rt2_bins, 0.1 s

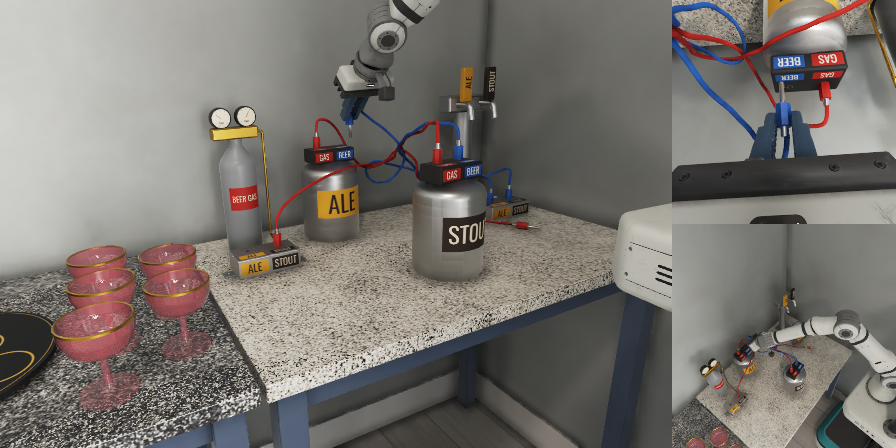R 737 315 288, 69 6 -73, -10 99 -2, 16. Camera -240 733 375, 89 -34 -31, -37 -93 -4

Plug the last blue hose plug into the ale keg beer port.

0 129 130 126 129 127 128 254
